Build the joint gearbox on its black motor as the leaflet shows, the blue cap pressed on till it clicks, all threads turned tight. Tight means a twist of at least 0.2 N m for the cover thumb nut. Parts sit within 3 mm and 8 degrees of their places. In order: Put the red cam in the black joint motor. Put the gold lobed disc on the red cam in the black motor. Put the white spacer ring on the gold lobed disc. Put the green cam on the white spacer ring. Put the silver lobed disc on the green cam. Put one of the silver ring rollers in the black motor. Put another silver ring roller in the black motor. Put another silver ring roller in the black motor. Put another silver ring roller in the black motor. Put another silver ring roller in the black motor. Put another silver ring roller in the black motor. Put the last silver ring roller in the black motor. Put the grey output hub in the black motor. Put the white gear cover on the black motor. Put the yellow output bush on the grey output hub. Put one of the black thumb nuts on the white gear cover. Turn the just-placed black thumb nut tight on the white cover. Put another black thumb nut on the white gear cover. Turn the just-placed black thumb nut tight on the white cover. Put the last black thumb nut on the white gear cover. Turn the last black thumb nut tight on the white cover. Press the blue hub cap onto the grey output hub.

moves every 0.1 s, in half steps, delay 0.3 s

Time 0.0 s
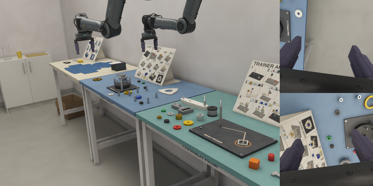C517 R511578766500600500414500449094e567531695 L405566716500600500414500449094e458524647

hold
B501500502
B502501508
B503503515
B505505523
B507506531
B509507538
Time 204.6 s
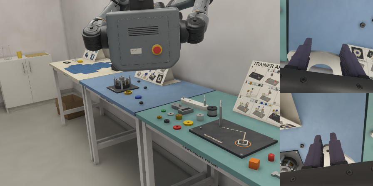C517 R559575745501600501554500416016e590493677 L526576723499600499445500584056e469494676

B504496508
B510489520
B518481534
B525474547
B531469558
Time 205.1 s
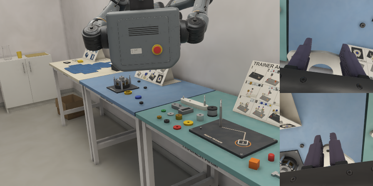C517 R558576745501600501555500416016e589493679 L525576724499600499445500583056e468494677

B535466565
B537463569
L505496507 B538463571
B537464570
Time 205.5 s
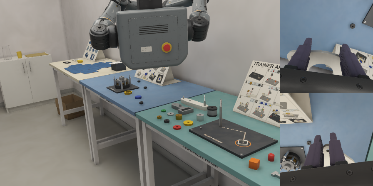C517 R548575762501600501566500424016e587493700 L518576736499600499434500575056e468494682

B534466565
B530470557
B525475547
B518481535
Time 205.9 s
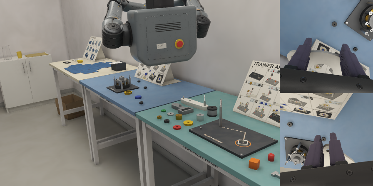C517 R526575786501600502580500440016e578493734 L503576754500600499419500559056e465494690

B511488522
hold
hold
B500500500
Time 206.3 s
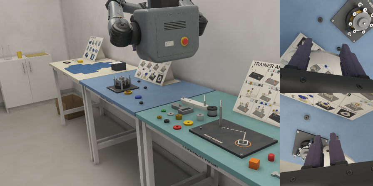C517 R508575799501600502588500453016e568493755 L490576765500600499411500546056e463494695

hold
hold
hold
R484512487496504501500 L486510505502506499500
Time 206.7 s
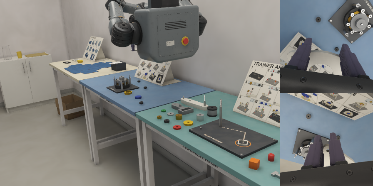C517 R506576800501600501589500455016e566493757 L488576765500600499410500545056e462494695

R471526483497510502500 L467522506502512499500
R464534479497514502500 L453532506504516499500
R461538479497518502500 L449538507504520499500
R458542478497518502500 L446540506503520498500
